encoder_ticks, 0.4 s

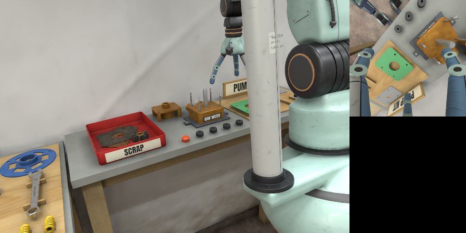R joints 10 9 117 3 47 -26, 386 -62 147, -1 1 -100, 97 26 0, 142, tips 0 -82 147, 71 41 147, -71 41 147. Torso joints 280. Base. Camera -411 515 408, 86 -35 -38, -41 -91 -9
2156,2146,3385,2079,2581,1748,142,0,-82,147,71,41,147,-71,41,147,280,0,0,2048

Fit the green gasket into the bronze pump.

2275,2197,3396,2096,2525,1774,142,0,-82,147,71,41,147,-72,41,147,280,0,0,2048
